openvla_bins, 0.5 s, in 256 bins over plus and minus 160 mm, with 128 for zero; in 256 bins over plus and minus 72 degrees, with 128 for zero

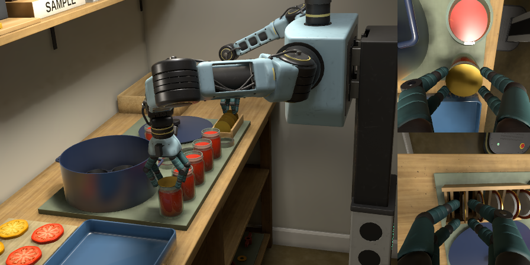R 123 -87 2093, 4 96 29, -31 29 -91, 12, tips 19 -14 131, 19 14 131, -19 14 131, -19 -14 131. L -82 129 1472, 9 92 38, 95 4 -31, 50, tips 19 34 131, 19 -32 131, -19 -32 131, -19 33 131. Base. Camera 777, -6 -93 -37

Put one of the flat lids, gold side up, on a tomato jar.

128 129 129 128 128 128 26 128 128 128 128 128 128 128 128 128 128 128 128 128 128 128 128 128 128 106 128 128 128 128 128 128 128 128 128 128 128 128 128 128 128
